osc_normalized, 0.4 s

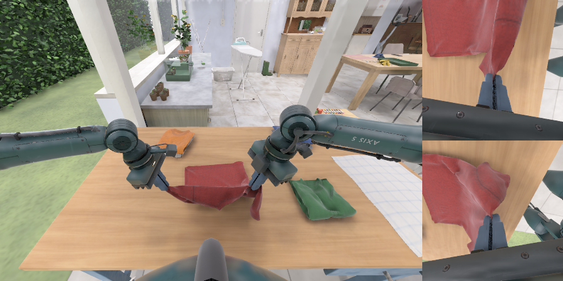R 379 -123 1011, -2 24 -97, -90 -42 -9, 2. L 400 147 973, 4 -25 -97, -99 14 -8, 3. Base. Head 0 39. Camera 115 0 1385, 78 0 -63, 0 -100 0

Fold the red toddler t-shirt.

[-0.172, -0.078, -0.159, -0.112, 0.021, 0.229, 0.97, -0.092, -0.085, -0.126, 0.034, 0.069, -0.067, 0.96, 0.000, 0.000, 0.000, 0.000, 0.000]
